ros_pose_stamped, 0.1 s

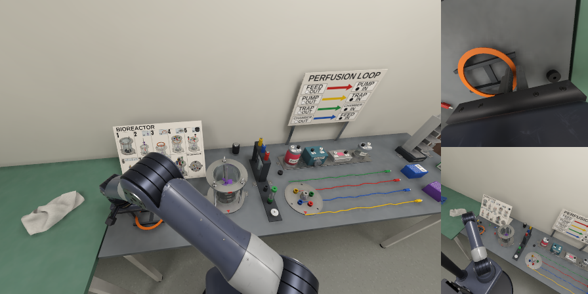R 403 470 27, 0 0 -100, -1 100 0, 11. Base. Head -7 44. Camera 23 146 763, 72 -8 -69, -11 -99 0
pose: {position: {x: 0.4032, y: 0.4696, z: 0.0265}, orientation: {x: -0.007, y: 1.000, z: -0.002, w: 0.002}}
gripper: {position: 0.0106}
base: {forward: 0.0000, left: 0.0000, turn_left: 0.000}
head: {pan: -0.115, tilt: 0.760}

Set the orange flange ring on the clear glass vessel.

pose: {position: {x: 0.4032, y: 0.4695, z: 0.0266}, orientation: {x: -0.007, y: 1.000, z: -0.003, w: 0.002}}
gripper: {position: 0.0000}
base: {forward: 0.0000, left: -0.0001, turn_left: 0.000}
